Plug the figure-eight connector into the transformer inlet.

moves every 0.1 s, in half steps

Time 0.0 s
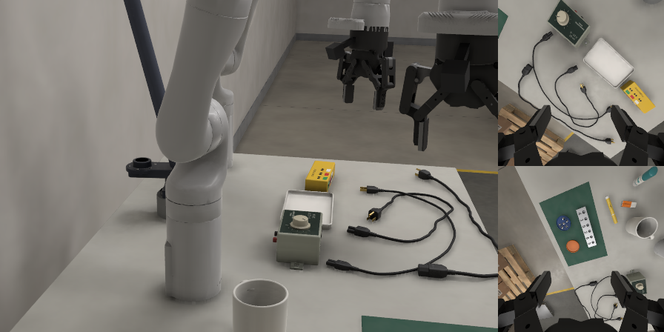C518 R564557435505600502411504545085e501466485 L557575571498600492448506585085e510472634

hold
L500502497500496500500
L496504492500488500500
L493510481499478502500
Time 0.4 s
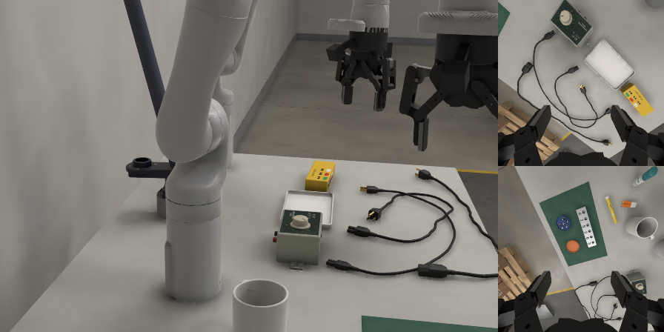C518 R564557435505600502411504545085e501466485 L557576570498600491442506581085e510472634

L490516471497470500500
L489522467497464500500
L484522463496464502500
L487522463496464502500
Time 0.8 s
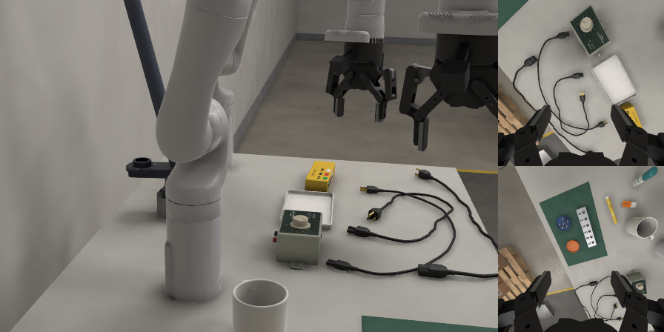C518 R564557435505600502411504545085e501466485 L554581562500599489422507563085e509473629

L487520463496464499500
L485522461497464500500
L487524463497464500500
L488524464496464499500
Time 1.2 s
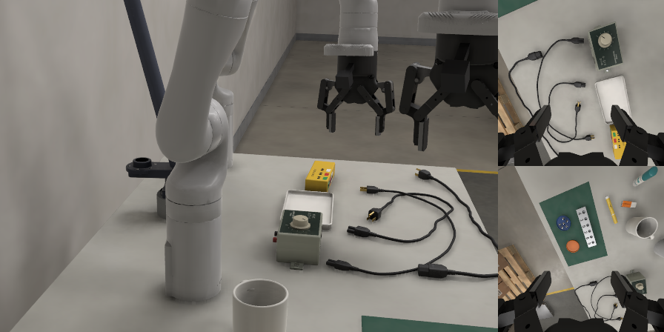C518 R564557435505600502411504545085e501466485 L551586554503599487408508538085e507475623

L487522463494466500493
L487524463496464502500
L487524463497464500487
L487522463497466500500
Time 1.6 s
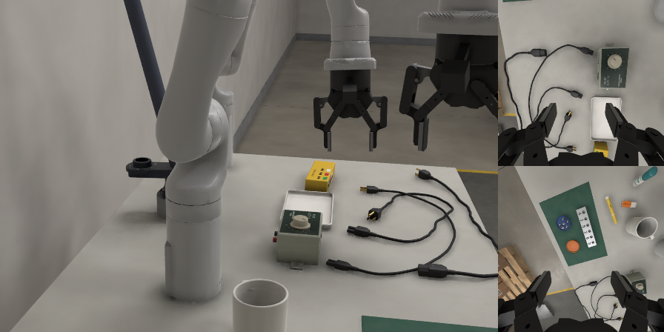C518 R564557435505600502411504545085e501466485 L548591546506599486401507512072e505477617

L488524464497464500495
L488526464497464500500e477514462
L488526464496466499494
L492528467496464499500
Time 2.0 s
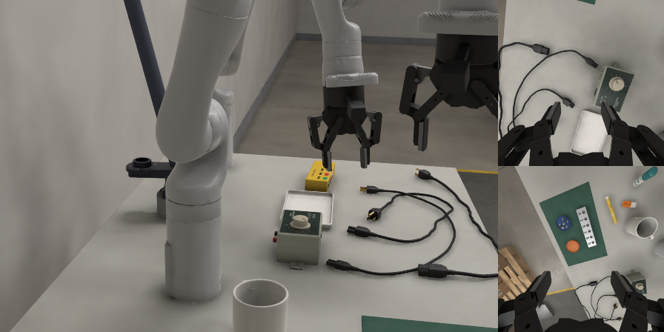C518 R564557435505600502411504545085e501466485 L546596539509599486401507487061e501481609

L490528465496464502494
L489530467496464502500
L492530467497464500494
L492530467497464500500
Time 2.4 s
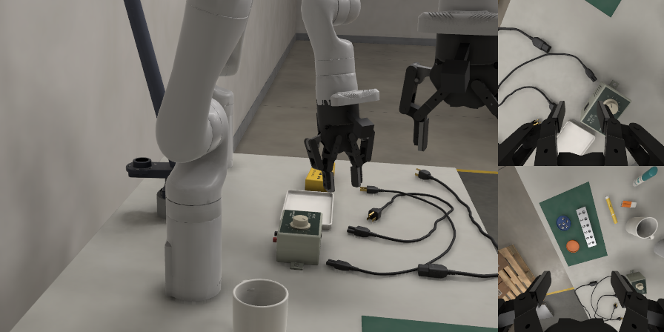C518 R564557435505600502411504545085e501466485 L544603530512598486410505456049e497486600

L492532469497466500495
L493534471496466499500
L493534471497464500500
L496536473497464500500
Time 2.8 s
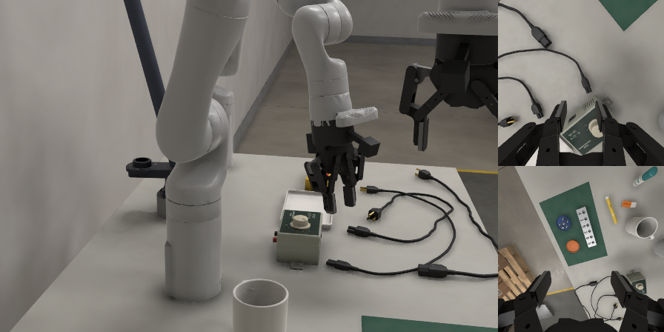C518 R564557435505600502411504545085e501466485 L543611524515598488426503433044e493492592

L498538477497464500500
L500538482496464502500
L502534486494464500500
L504528493496470499500e479526475
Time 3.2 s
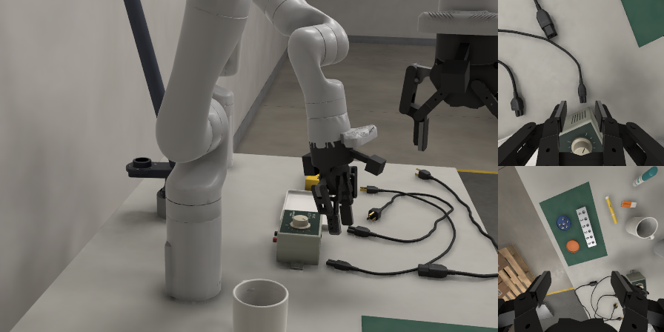C518 R564557435505600502411504545085e501466485 L543619520518598489447501415044e490499584

L498518496497480500500
L501508498500488500500
hold
L498502499500500500500
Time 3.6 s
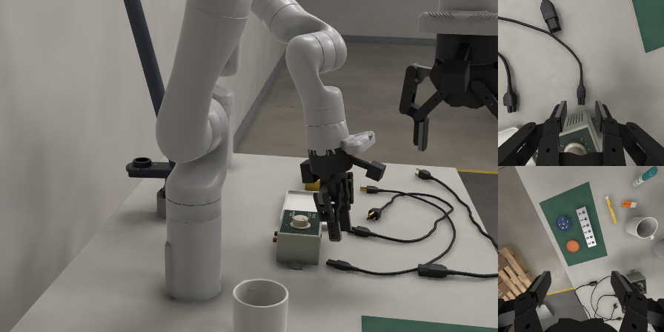C518 R564557435505600502411504545085e501466485 L543621520518598491453500412044e488502581

hold
L502498501
hold
hold
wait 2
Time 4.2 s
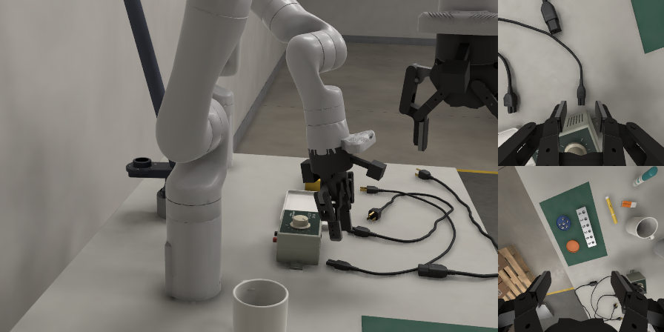C518 R564557435505600502411504545085e501466485 L543621520519598490453500412044e488502582

L503514500
L504528498
L507544498
L510546495
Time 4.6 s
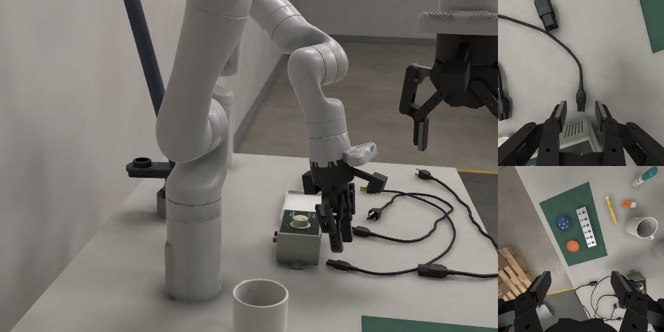C518 R564557435505600502411504545085e501466485 L544626519518598490453500412044e489505580

L511548496
L508540496
L505526497
L503516497
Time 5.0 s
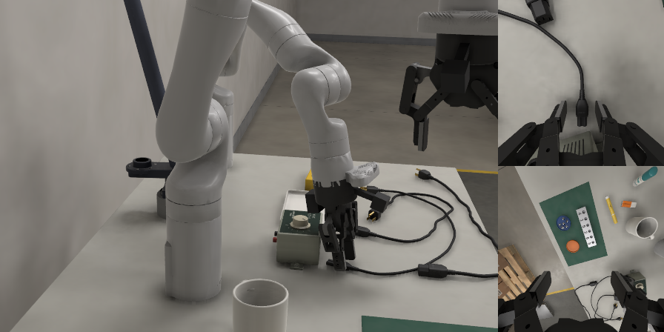C518 R564557435505600502411504545085e501466485 L546635519518598491453500412044e491510576

L501506498
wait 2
L500500500500500500460
L500500500500500500460
L500500500500500500460
hold
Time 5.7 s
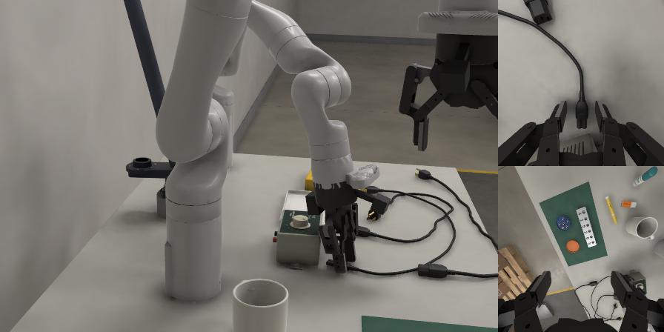C518 R564557435505600502411504545085e501466485 L546636519519598490453500412044e492511576

hold
hold
L500500500500500500460
hold
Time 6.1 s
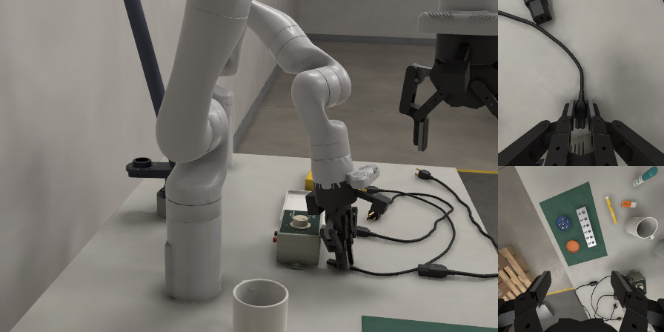C518 R564557435505600502411504545085e501466485 L546636519518598490453500412018e492511576

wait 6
L498502499
hold
hold
L500494500500496500500
L500484506500490500500
L508472522500484500500
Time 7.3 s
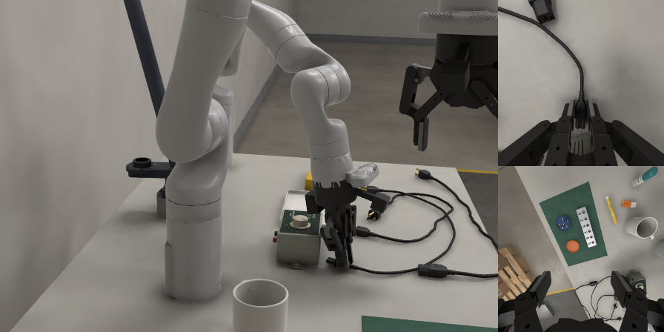C518 R564557435505600502411504545085e501466485 L546634519519598491456500410018e491510576

L513466540500480500500
L518474560502476501500
L514486570502476501500
L514496567502478501500
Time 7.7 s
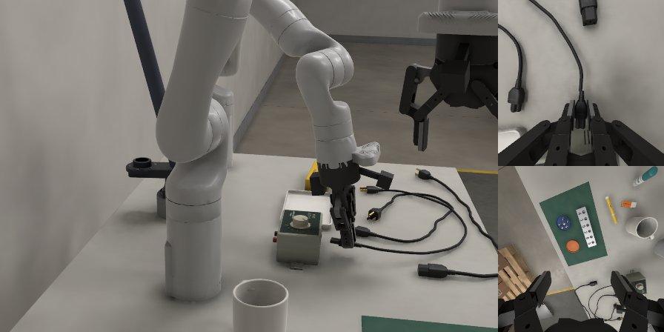C518 R564557435505600502411504545085e501466485 L549629531519598495472500404018e490504581

L507500553500478500500
L500502534500482500500
L494504519500490500500
L496502507503494500500
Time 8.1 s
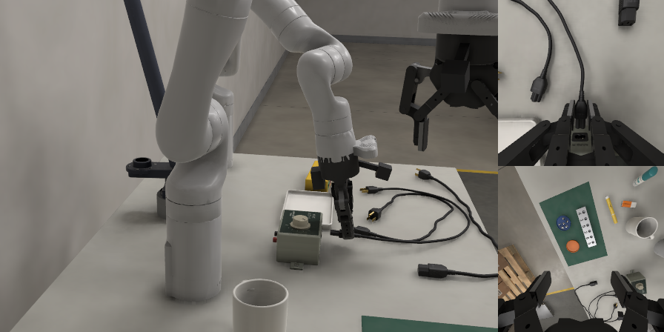C518 R564557435505600502411504545085e501466485 L549629539520598496485500401018e489501583

hold
L498500499500500500500
hold
hold
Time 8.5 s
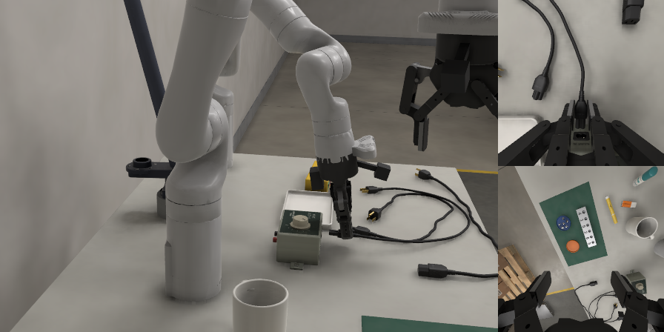C518 R564557435505600502411504545085e501466485 L549629540520598497486500401018e488501583

L500500500
L500500500500498500500
L494500500500494500500
L489502501500492500500
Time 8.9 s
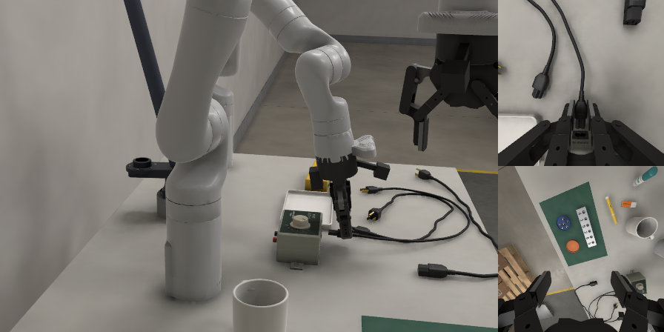C518 R564557435505600502411504545085e501466485 L548629540520598498489500401018e488501582

L486502501
L487500502
L490498502e486500498
L492498501
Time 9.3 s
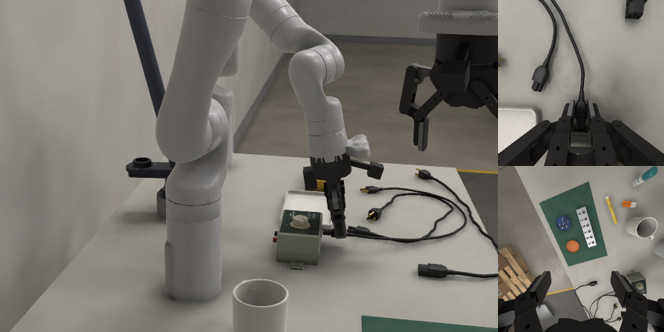C518 R564557435505600502411504545085e501466485 L546629540520598498490500401018e485501582

L493502502
L494500500
L493500499
L493500499
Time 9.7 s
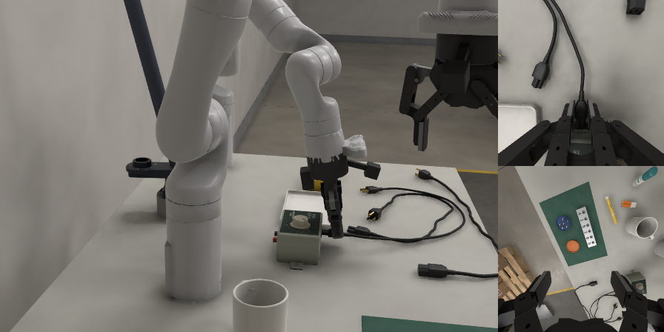C518 R564557435505600502411504545085e501466485 L544629540520598498490500401018e483501582

L494500500
hold
hold
L492500501
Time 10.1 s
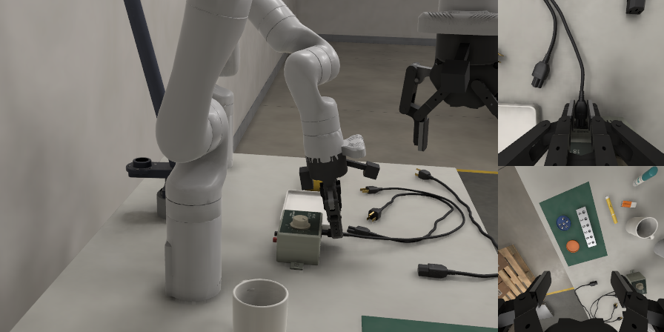C518 R564557435505600502411504545085e501466485 L544629540520598498490500401018e483501582

L486500501
L480500502
L476500503
L475500502
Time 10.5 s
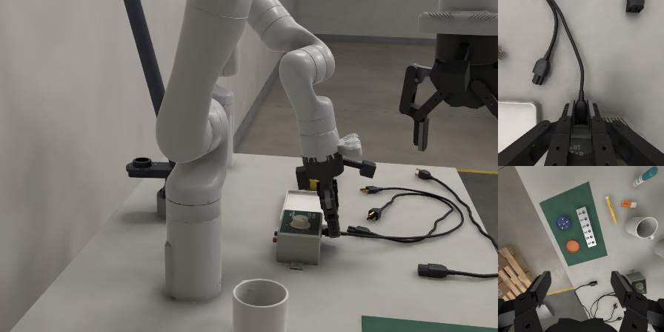C518 R564557435505600502411504545085e501466485 L543629541522598498490500400018e481500583

L472502502
L469502503
hold
L482502500
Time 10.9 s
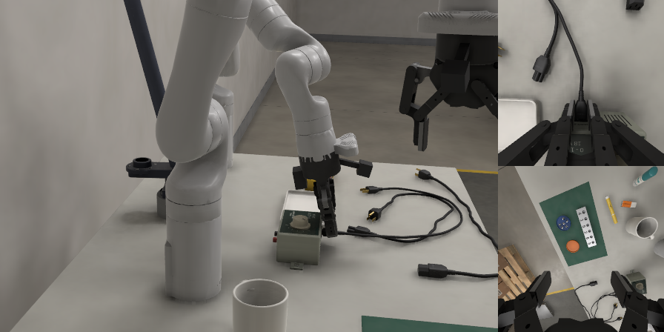C518 R564557435505600502411504545085e501466485 L542629541522598497490500400018e480500583

L493502499
L501502498
L507502498
L508500496
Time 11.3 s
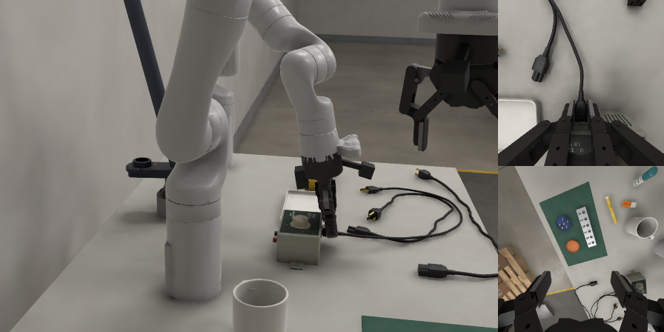C518 R563557435505600502411504545085e501466485 L542629541519598498490500401018e482500583

hold
hold
L500500500500500500500
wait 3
L500500500500500500526
hold
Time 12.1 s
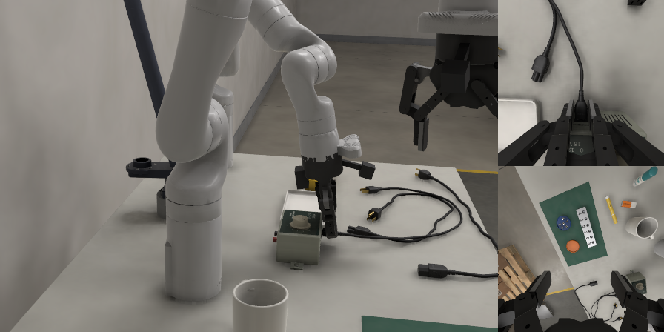C518 R564557435505600502411504545085e501466485 L542629541519598498489500401021e482500583

hold
hold
L503496500500500497500
L508484499498500493500
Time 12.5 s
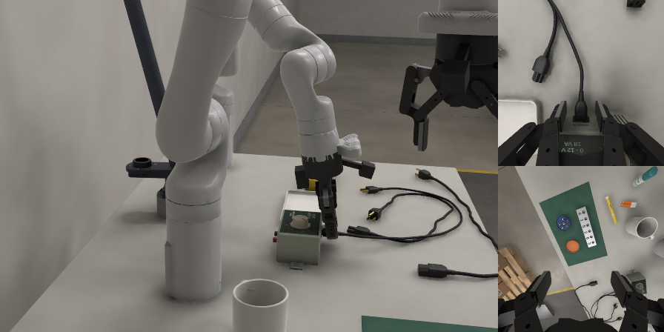C518 R564557435505600502411504545085e501466485 L542629541520598498489500401044e482500583

L513466498498500487500
L517442496499502483500
L517426496498504480500
L525416498497502479500
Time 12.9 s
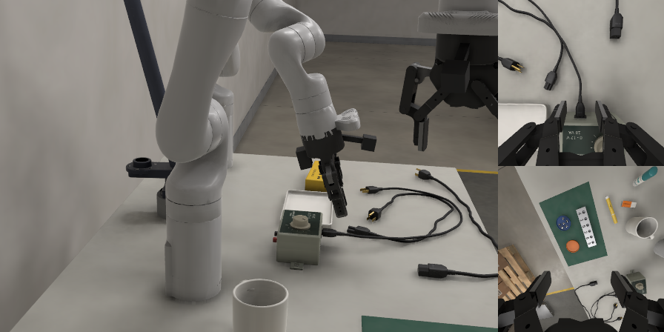C518 R564557435505600502411504545085e501466485 L546615540533594495488499401044e474495587

L528420498498502480500
L528430495498502480500
L525444495500502482500
L518462497500502484500
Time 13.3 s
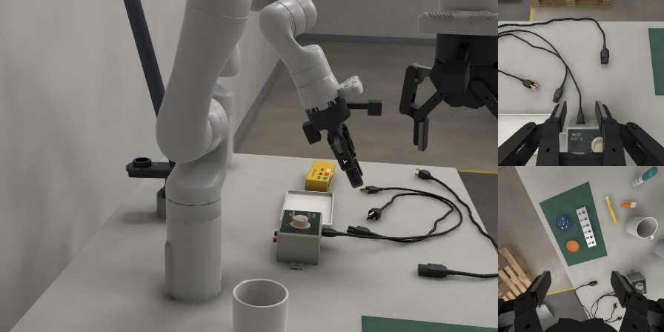C518 R564557435505600502411504545085e501466485 L552601539545589493486500401044e467491592

L513480498501502490500
L504494498
L503498500500500497500
hold
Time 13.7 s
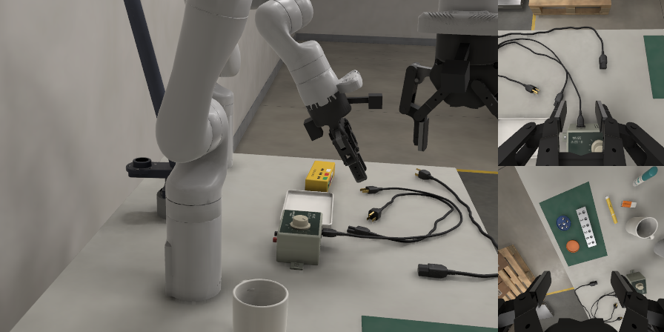C518 R564557435505600502411504545085e501466485 L553599539548587493485500401044e465491592

hold
hold
hold
hold
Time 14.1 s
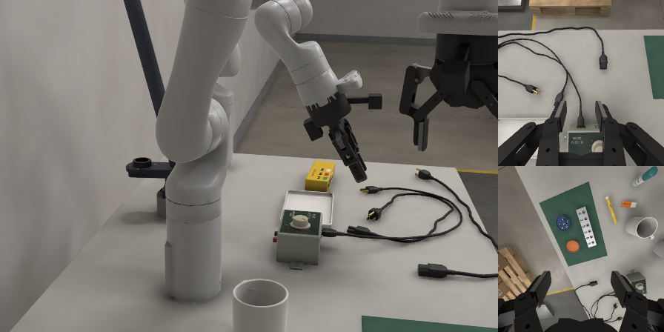C518 R564557435505600502411504545085e501466485 L553599539548587493485500401044e464491592

hold
hold
hold
hold
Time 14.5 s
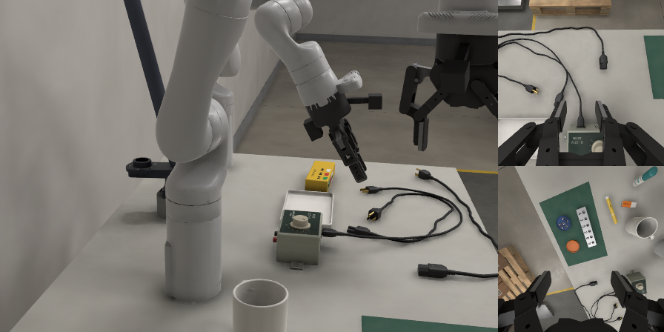C518 R564557435505600502411504545085e501466485 L553599539548587493485500401044e464491592

done
